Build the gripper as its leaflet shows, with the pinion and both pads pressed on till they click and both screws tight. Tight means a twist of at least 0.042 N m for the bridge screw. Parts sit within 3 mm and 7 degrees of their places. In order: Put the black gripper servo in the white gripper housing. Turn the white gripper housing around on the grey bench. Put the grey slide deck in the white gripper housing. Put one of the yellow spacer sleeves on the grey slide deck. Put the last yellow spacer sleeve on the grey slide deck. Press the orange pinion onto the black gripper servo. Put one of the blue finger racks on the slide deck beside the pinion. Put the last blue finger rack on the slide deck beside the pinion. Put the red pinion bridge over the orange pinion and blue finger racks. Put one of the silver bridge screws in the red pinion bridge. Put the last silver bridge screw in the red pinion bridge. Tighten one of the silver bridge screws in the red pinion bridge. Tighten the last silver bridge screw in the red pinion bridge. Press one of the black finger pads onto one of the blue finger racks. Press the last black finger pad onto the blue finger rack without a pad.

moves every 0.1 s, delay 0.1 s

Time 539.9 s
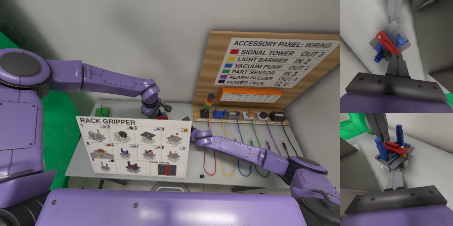C557 R495668336424542549554500584000e606619269 L478657342500600500444500417011e419553308 E501558

L498501495500433500500e500496499
L499501494500425500500
L501501494500422500500
L502500494500421500500
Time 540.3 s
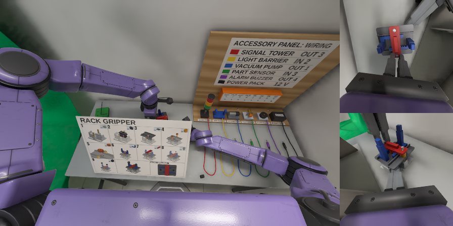C557 R495669336424542549554500584000e606619269 L477657341500600500514500401012e418552308 E501558

L503500495500421500500
L503500496500425500500
L503500497500444500500
L502500498500470500489
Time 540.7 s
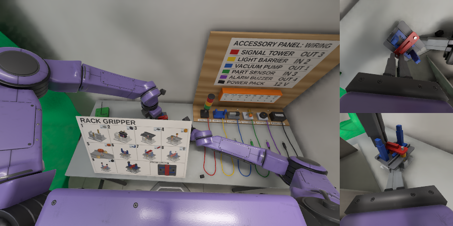C557 R495669336424542549554500584000e606619269 L478657339500600500575500434012e418552308 E501558

L500500500500508500500
L498500503500541500500
L497500504500563500500e500500500
L497500506500574500500e501499500
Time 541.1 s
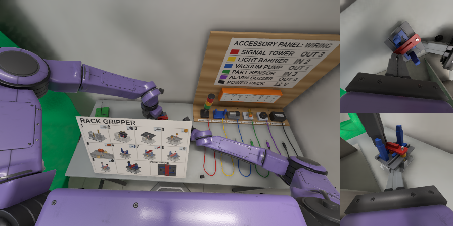C557 R495669336424542549554500584000e606619269 L478657339500600500564500423006e418552308 E501558

L498500506500578500500
L499500507500579500500
L500500507500579500500
L501500507500575500500
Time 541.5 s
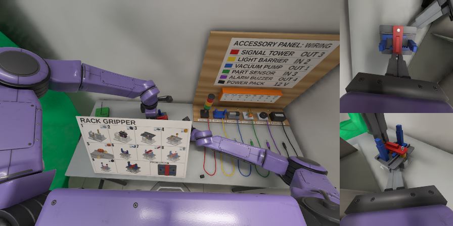C557 R495669336424542549554500584000e606619269 L477657341500600500498500400006e419552308 E501558

L501500505500556500500
L501500503500530500514
L500500500500492500506
L499501497500459500500
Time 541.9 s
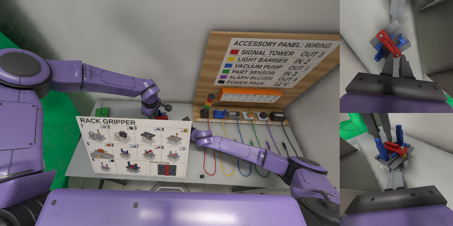C557 R495669336424542549554500584000e606619269 L478657342500600500447500415018e419553308 E501558

L499501495500437500500e500496499
L499501495500426500500
L500500494500423500500
L501500494500421500500
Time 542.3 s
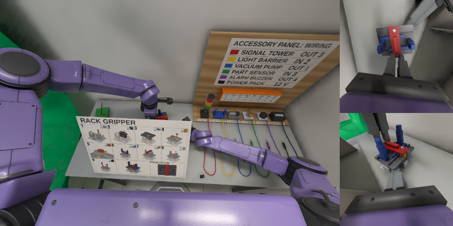C557 R495669336424542549554500584000e606620269 L477657341500600500514500401012e418552308 E501558

L503500495500421500500
L504500496500424500500
L503500497500444500500
L502500499500470500488
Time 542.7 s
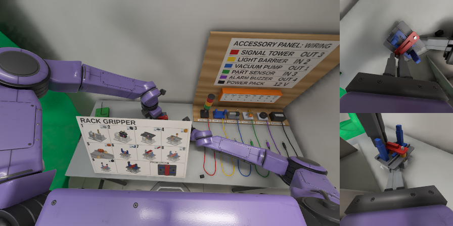C557 R495669336424542549554500584000e606620269 L478657339500600500580500440012e418552308 E501558

L499500501500508500500
L497500503500540500500
L497500505500563500500e502499500
L497500506500574500500
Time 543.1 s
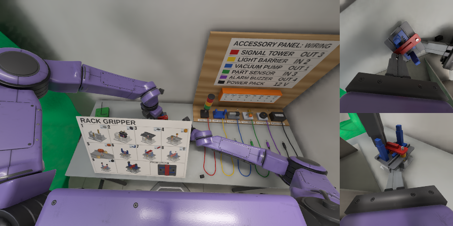C557 R495669336424542549554500584000e606620269 L478657339500600500571500430006e418552308 E501558

L498500507500578500500
L499500507500579500500
L500500507500579500500
L501500506500575500500
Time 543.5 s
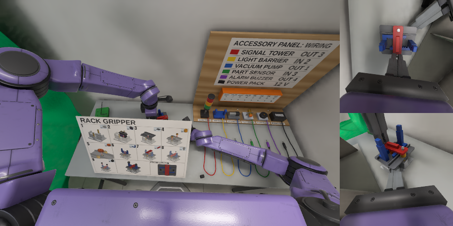C557 R495668336424542549554500584000e606619269 L477657341500600500487500401006e418552308 E501558

L501500505500556500500
L501500503500530500514
L500500500500492500506
L499500497500460500500
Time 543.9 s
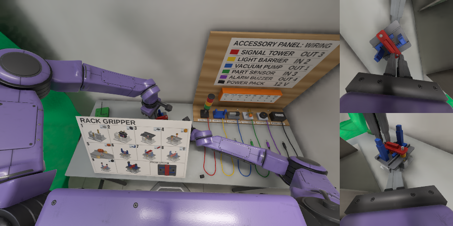C557 R495669336424542549554500584000e606619269 L478657342500600500447500415020e419553308 E501558

L498501495500437500500e500496499
L499501495501426500500
L500501494501422500500
L502500494500421500500
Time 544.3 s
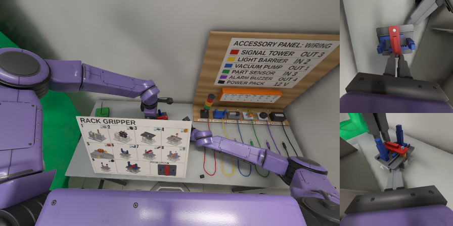C557 R495669336424542549554500584000e606620269 L477657341500600500514500401012e419552308 E501558

L503500495500421500500
L503500496500424500500
L503500497500444500500
L502500498500470500489
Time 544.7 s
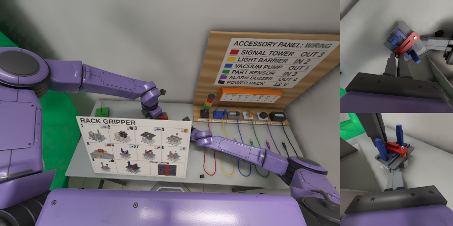C557 R495669336424542549554500584000e606620269 L478657339500600500575500434012e419552308 E501558

L500500501500508500500
L497501503500541500500
L497501505500563500500
L497500506500574500500e500500500
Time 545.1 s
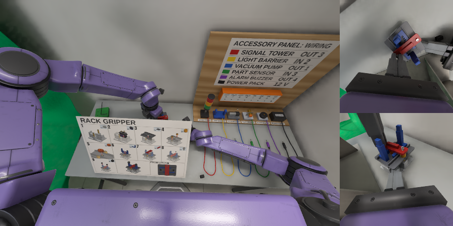C557 R495669336424542549554500584000e606620269 L478657339500600500571500430006e419552308 E501558

L498500506500578500500e502499500
L499500507500579500500
L500500507500579500500
L501500507500575500500
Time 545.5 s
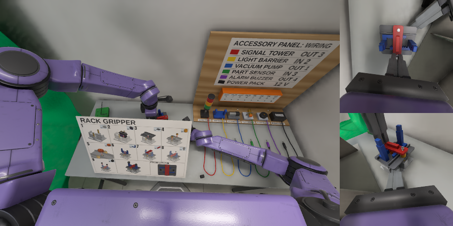C557 R495668336424542549554500584000e606619269 L477657341500600500498500400006e418552308 E501558

L501500505500556500500
L501500503500534500500
hold
hold
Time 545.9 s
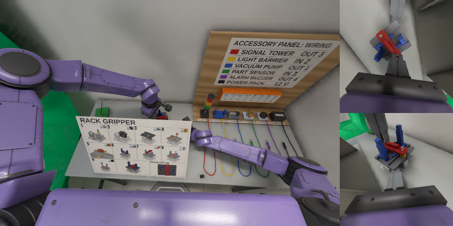C557 R495668336424542549554500584000e606619269 L478657342500600500444500417006e419553308 E501558

hold
hold
L499500499500477500514
L498500497500453500506
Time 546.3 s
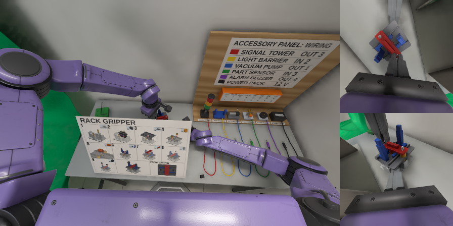C557 R495668336424542549554500584000e606619269 L478657342500600500444500417014e419553308 E501558

L498500495500433500500
L499501494500425500500e500496499
L501501494500422500500
L502501494500421500500
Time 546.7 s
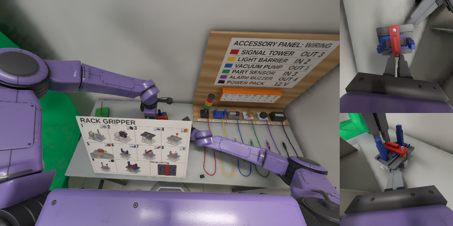C557 R495669336424542549554500584000e606619269 L477657340500600500514500401012e418552308 E501558

L503500495500421500500
L503500496500425500500
L503500497500444500500
L502500499500470500488
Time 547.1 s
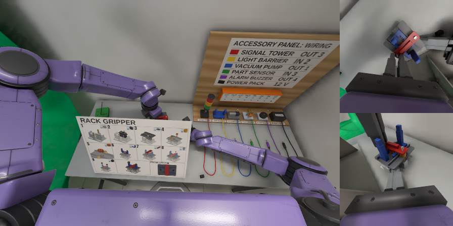C557 R495669336424542549554500584000e606620269 L478657339500600500575500434012e418552308 E501558

L500500501500508500500
L498500503500540500500
L497500504500563500500
L497500506500574500500
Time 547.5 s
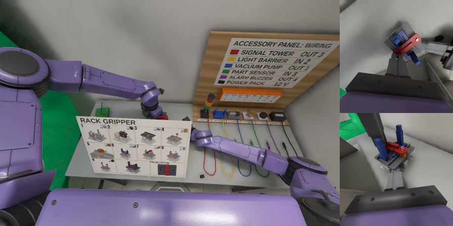C557 R495669336424542549554500584000e606620269 L478657339500600500564500423005e418552308 E501558

L498500506500578500500e502499500
L499500507500579500500
L500500507500579500500
L501500507500576500500
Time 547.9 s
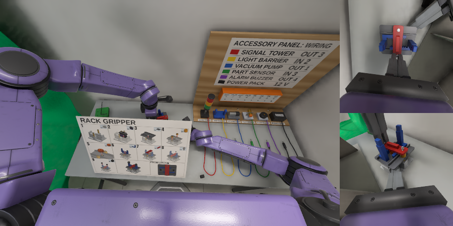C557 R495668336424542549554500584000e606619269 L477657341500600500498500400005e418552308 E501558

L502500505500556500500
L501500503500534500500
hold
hold
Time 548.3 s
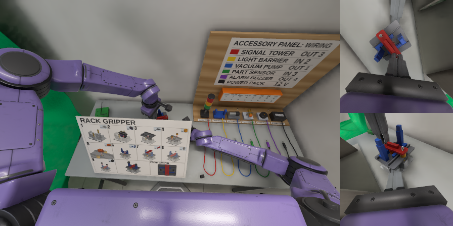C557 R495668336424542549554500584000e606619269 L478657342500600500444500417005e419553308 E501558

hold
hold
L499500499500477500514
L499500497500453500506
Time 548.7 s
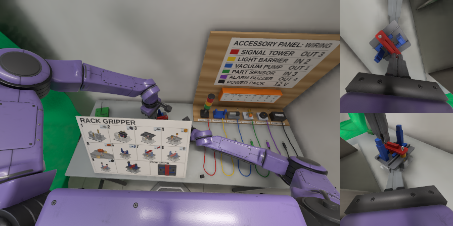C557 R495668336424542549554500584000e606619269 L478657342500600500442500419005e419553308 E501558

L499500495500433500500
L499500494500425500500e500496499
L500501494500422500500
L501501494500421500500
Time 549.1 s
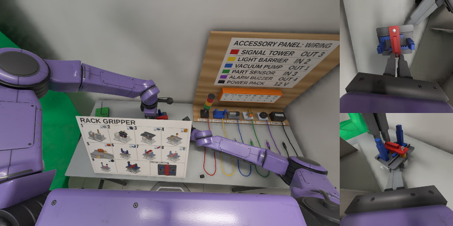C557 R495669336424542549554500584000e606619269 L477657340500600500514500401011e418552308 E501558

L503501495500421500500
L504500496500425500500
L503500497500444500500
L502500499500470500489
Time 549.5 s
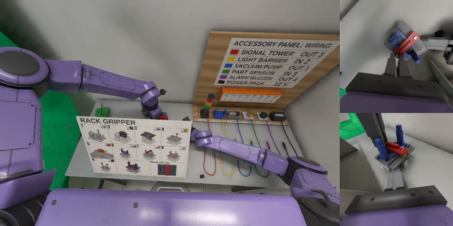C557 R495669336424542549554500584000e606619269 L478657339500600500580500439011e419552308 E501558

L499500501500508500500
L497500503500540500500
L497500504500563500500
L497500505500574500500e501499500
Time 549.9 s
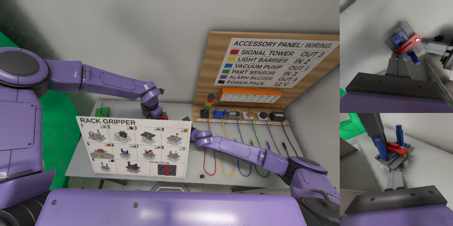C557 R495669336424542549554500584000e606619269 L478657339500600500571500430006e418552308 E501558

L498500506500578500500
L499500507500579500500
L500500507500579500500
L501500506500576500500
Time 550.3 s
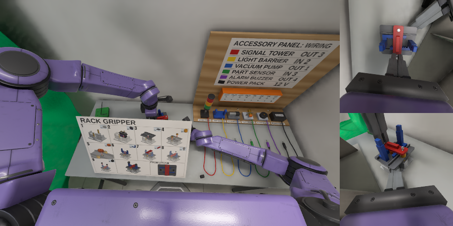C557 R495669336424542549554500584000e606620269 L477657341500600500498500400006e418552308 E501558

L501500505500557500500
hold
hold
hold
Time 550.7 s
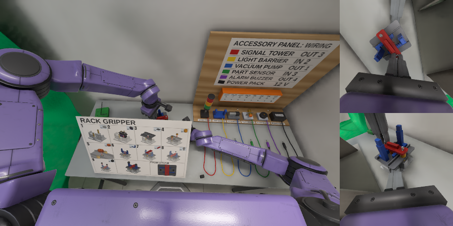C557 R495669336424542549554500584000e606620269 L478657342500600500444500417006e419553308 E501558

hold
hold
L499500498500477500514
L499500497500454500506
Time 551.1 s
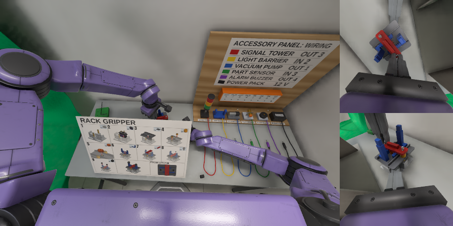C557 R495669336424542549554500584000e606620269 L478657342500600500442500418007e419553308 E501558

L499500495500434500500e501496499
L499501494500425500500
L500501494500422500500
L501500494500421500500
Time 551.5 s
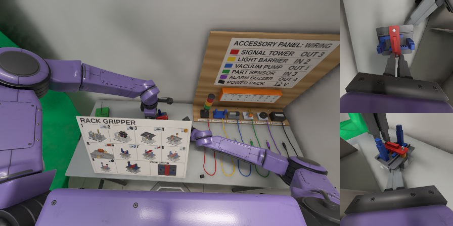C557 R495669336424542549554500584000e606619269 L477657341500600500504500400012e419552308 E501558

L503500495500421500500
L504500496500425500500
L503500497500444500500
L502500499500470500488
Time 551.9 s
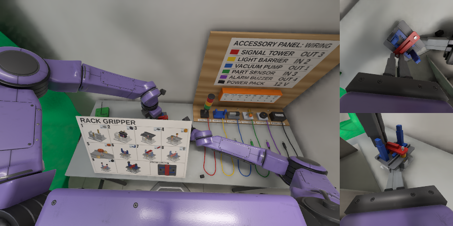C557 R495669336424542549554500584000e606619269 L478657339500600500580500440012e419552308 E501558

L499500501500508500500
L498500503500540500500
L497500504500563500500e500499500
L497500505500574500500e501499500
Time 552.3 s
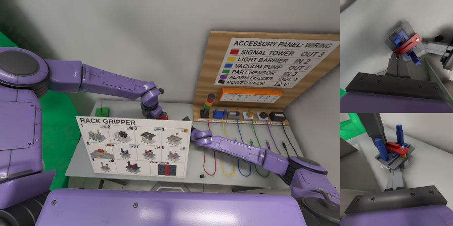C557 R495669336424542549554500584000e606619269 L478657339500600500565500424006e418552308 E501558

L498500506500578500500
L499500506499579500500
L501500506499580500500
L501500506499576500500
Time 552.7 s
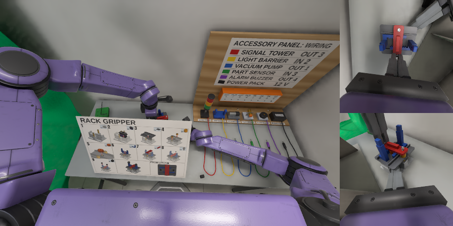C557 R495669336424542549554500584000e606619269 L477657341500600500498500400006e419552308 E501558

L501500505500557500500
hold
hold
hold
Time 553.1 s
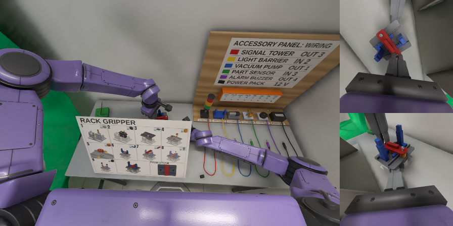C557 R495669336424542549554500584000e606619269 L478657342500600500443500418006e419553308 E501558

L500500500500502500500
hold
hold
L500500500500500500515
L500500500500500500507
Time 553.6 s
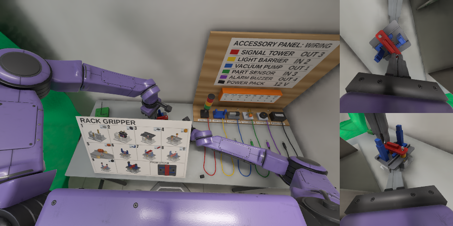C557 R495669336424542549554500584000e606619269 L478657342500600500442500419006e419553308 E501558

hold
hold
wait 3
L500492501500499500500
L501484501500497500500
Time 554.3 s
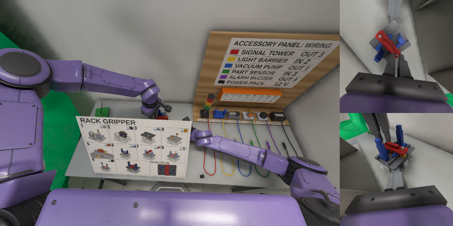C557 R495669336424542549554500584000e606619269 L478657342500600500442500419013e419553308 E501558

L505478502500488500500
L508478502500478500500
L513480503500466500500
L517482504500456500500e513490500
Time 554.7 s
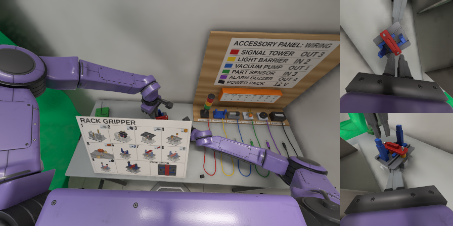C557 R495669336424542549554500584000e606619269 L479651343500600500453500412013e419549307 E501558

L519483505500450500500e516491501
L520486505500447500500e517492501
L520488504500446500500
L520490505500445500500
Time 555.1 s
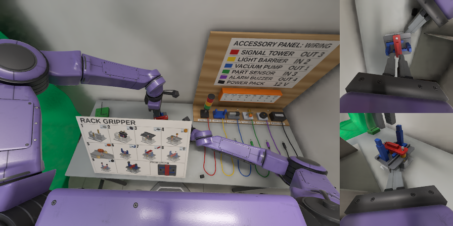C557 R495669336424542549554500584000e606620269 L485646344500600500503500400013e424547307 E501558

L520492505500445500500
L521496505500445500500
L520502504500448500500
L518509504500452500500
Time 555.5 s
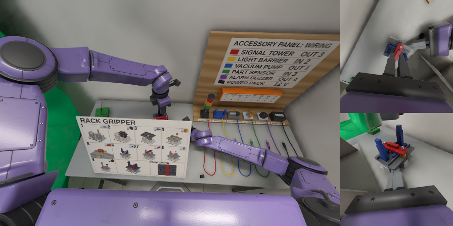C557 R495669336424542549554500584000e606619269 L490643345499600500551500414013e428547308 E501558

L514516503501462500500
L509521503501473500500
L505519502501484500500
L502515501
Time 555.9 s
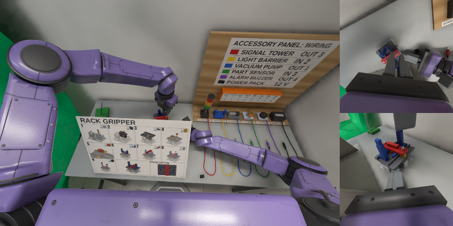C557 R495669336424542549554500584000e606619269 L495648346499600500585501447013e433551310 E501558

hold
hold
hold
L500501501
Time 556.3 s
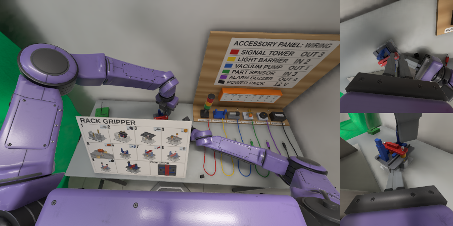C557 R495669336424542549554500584000e606619269 L496650346499600501587501451013e434552310 E501558

hold
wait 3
L500506501499500499500
L501512501
L500517501
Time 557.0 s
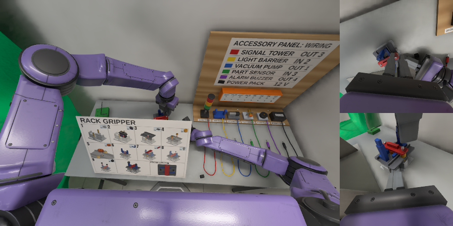C557 R495669336424542549554500584000e606619269 L496652346500600500587500451013e434553311 E501558

L500517501
L500514500e504507502
L500510500e504503501
L500506501
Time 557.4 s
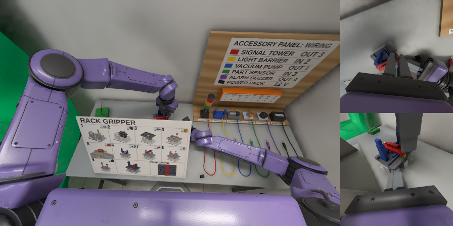C557 R495669336424542549554500584000e606619269 L496656346500600500587500451013e435555311 E501558

L500504501
hold
hold
hold
hold
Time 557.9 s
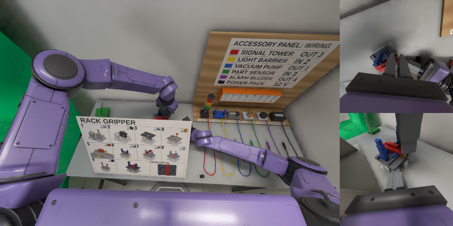C557 R495669336424542549554500584000e606620269 L496657346500600500587500451013e435556311 E501558

hold
L500501501
L500500500500504500487
L502500499500524500500
L503500498500546499500
L504500496500565499500
L503500495500574499500
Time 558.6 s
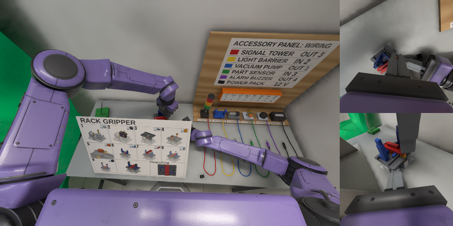C557 R495669336424542549554500584000e606620269 L496657346500600500577500436006e435556311 E501558

L502500494500578500500
L501500494500579500500
L500500494500579500500e498500500
L498500495499575500500e497498499
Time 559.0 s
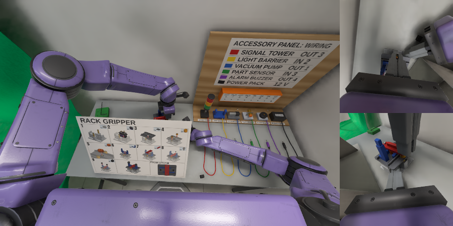C557 R495669336424542549554500584000e606620269 L497657344500600500497500400006e434557311 E501558

L498500496499556500500
L499500498499530500515
L500500501500492500506
L501500504500460500500
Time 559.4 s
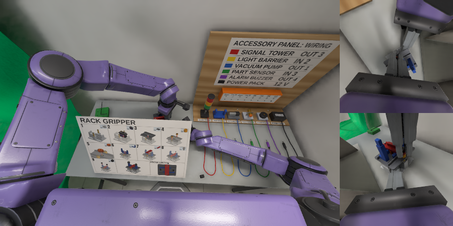C557 R495668336424542549554500584000e606619269 L496657343500600500445500416018e434556311 E501558

L501500506500437500500
L501501506500426500500
L500501507500422500500e504499500
L498501507500421500500e504498500
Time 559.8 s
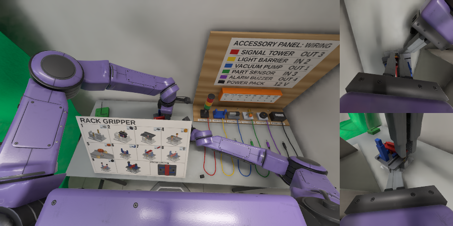C557 R495668336424542549554500584000e606619269 L497657344500600500503500400012e434556311 E501558

L497500506500421500500e502496499
L496500505500425500500e501496499
L497500504500444500500
L498500503500470500488
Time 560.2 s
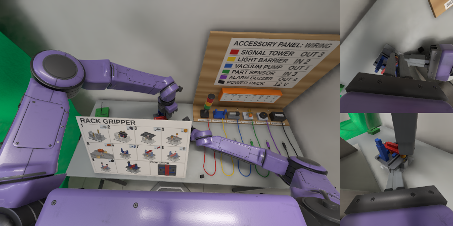C557 R495669336424542549554500584000e606619269 L496657346500600500575500434012e435555311 E501558

L501500500500508500500
L503500498500541500500
L504500497500563500500
L503500495500574500500
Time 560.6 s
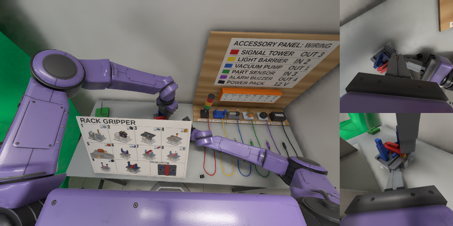C557 R495669336424542549554500584000e606619269 L496657346500600500576500436006e435556311 E501558

L502500495500578500500
L501500494500579499500
L500500494500579499500e498499500
L499500495500575500500
